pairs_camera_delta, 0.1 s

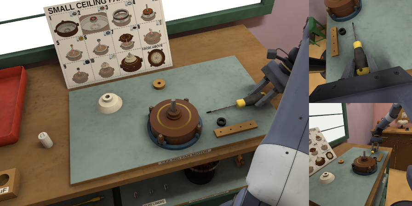R 330 -14 845, -56 66 50, -23 -71 67, 37. Base. Camera 674, -8 -68 -73

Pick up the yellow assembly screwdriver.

position x=+0 y=+0 z=+0 grip=-3
